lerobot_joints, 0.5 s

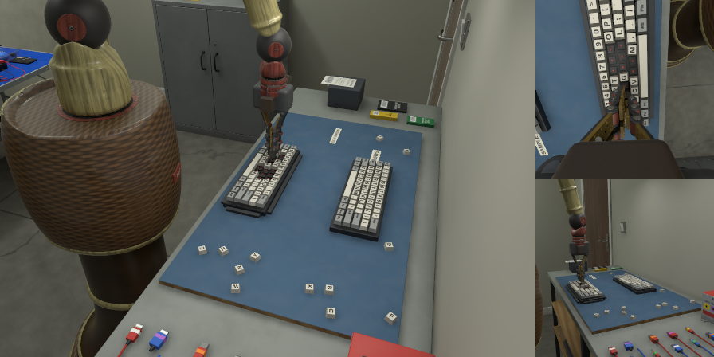R joints -14 11 45 107 1 18 119, 439 104 72, 0 0 -100, -96 28 0, 0. Torso joints 328. Base. Camera 531 -876 657, -9 82 -57, 99 11 0
{"j1.pos": -13.8, "j2.pos": 10.5, "j3.pos": 44.6, "j4.pos": 106.9, "j5.pos": 0.7, "j6.pos": 17.5, "j7.pos": 119.2, "grip.pos": 0, "t1.pos": 328.0, "forward.pos": 0.0, "left.pos": 0.0, "turn_left.pos": 0.0}

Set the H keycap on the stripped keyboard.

{"j1.pos": 5.3, "j2.pos": 6.9, "j3.pos": 46.0, "j4.pos": 112.0, "j5.pos": 0.7, "j6.pos": 15.1, "j7.pos": 113.7, "grip.pos": 21, "t1.pos": 328.2, "forward.pos": -0.2, "left.pos": -0.1, "turn_left.pos": 0.0}
